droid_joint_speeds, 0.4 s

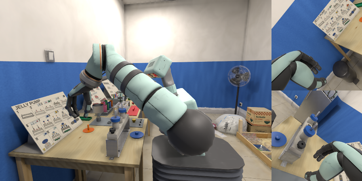R joints 75 94 -27 120 148 -86 7, 441 -219 201, 0 1 -100, 34 94 1, 38, tips 13 14 104, 18 64 105, 4 65 105. L joints 110 117 -53 112 141 -104 56, 435 388 309, 0 1 -100, -100 9 0, 20, tips 12 -23 104, 17 -56 106, 3 -55 105. Torso joints 120. Base. Camera 190 802 467, 15 -97 -18, -99 -15 -2

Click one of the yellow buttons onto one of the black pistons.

[-1.08, 0.45, 0.12, -0.03, -0.03, 0.75, -1.22, 0.50, 0.000, 0.000, 0.000, 0.000, 0.000, 0.000, 0.000, 0.000, 0.000, 0.00, -0.01, 0.00, 0.00, 0.00, 0.00, 0.00, 0.76, 0.000, 0.000, 0.000, 0.000, 0.000, 0.000, 0.000, 0.000, 0.000, 0.000, 0.000, 0.000, 0.000]
